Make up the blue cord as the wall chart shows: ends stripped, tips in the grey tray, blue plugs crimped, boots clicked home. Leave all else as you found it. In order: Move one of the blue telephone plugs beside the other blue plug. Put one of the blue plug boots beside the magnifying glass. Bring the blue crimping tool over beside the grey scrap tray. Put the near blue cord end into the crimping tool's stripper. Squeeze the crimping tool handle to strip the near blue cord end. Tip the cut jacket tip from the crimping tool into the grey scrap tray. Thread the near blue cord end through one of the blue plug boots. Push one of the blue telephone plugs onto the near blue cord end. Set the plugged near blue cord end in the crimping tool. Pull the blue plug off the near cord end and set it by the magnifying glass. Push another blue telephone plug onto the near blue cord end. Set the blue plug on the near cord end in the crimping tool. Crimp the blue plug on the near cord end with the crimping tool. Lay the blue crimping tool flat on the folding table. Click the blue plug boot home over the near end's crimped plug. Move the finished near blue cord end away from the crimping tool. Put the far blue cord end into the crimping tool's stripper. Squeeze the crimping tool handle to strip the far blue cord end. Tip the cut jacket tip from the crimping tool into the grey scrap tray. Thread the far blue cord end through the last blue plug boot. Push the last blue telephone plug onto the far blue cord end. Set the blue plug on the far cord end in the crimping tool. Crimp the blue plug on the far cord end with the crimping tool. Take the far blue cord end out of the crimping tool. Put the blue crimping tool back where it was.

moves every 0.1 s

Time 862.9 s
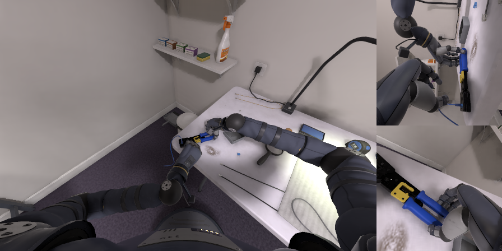C550 R532639358500600500458500591044t516517624i520577625m504577625r487575621l472574610e609584291 L501624328484554583419541458014t515474625i515433625m507457574r490460566l479461560e410621269 E502550

hold
hold
hold
hold
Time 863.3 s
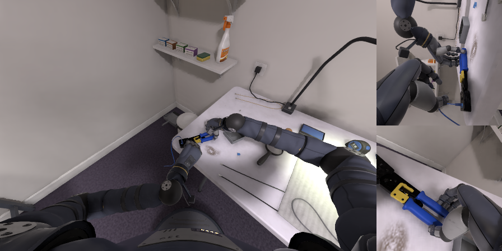C550 R532639358500600500458500591044t515517624i520577625m504577625r487575621l472574610e609584291 L501624328484554583419541458014t515474625i515433625m507457574r490460566l479461560e410621269 E502550

hold
hold
hold
hold
